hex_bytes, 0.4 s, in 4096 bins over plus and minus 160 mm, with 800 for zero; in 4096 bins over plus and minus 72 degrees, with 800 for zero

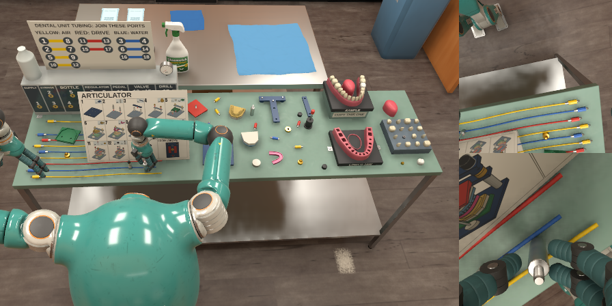R -265 1341 914, 0 100 0, 85 0 -53, 22, tips 0 -21 146, 12 19 147, -12 19 147. L -600 1082 709, 0 100 -1, -98 0 18, 126, tips 0 75 145, 12 -74 147, -12 -74 147. Base. Camera 1387, 5 81 59, 100 -6 0

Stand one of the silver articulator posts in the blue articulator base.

7FF7FF893800800800D15800800800800800800800800800800800800800800800000800800800800800800800800800800800800
